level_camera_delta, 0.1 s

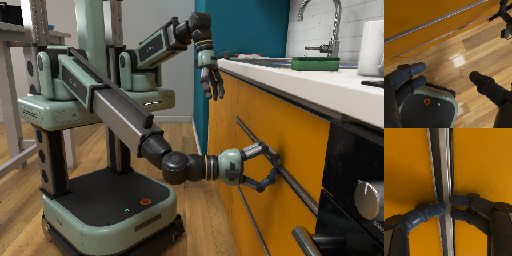R 208 262 628, 100 0 5, 0 -100 0, 5, tips 0 -12 130, 12 11 131, -12 11 131. L 73 140 925, 20 95 -25, -42 -15 -89, 65, tips 0 42 142, 12 -41 143, -12 -41 143. Camera 902, 0 26 97, 100 -1 0

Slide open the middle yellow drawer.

R499500499500500500495t500507495i500493496m500493496 L500500500500500500501t500500500m500500500
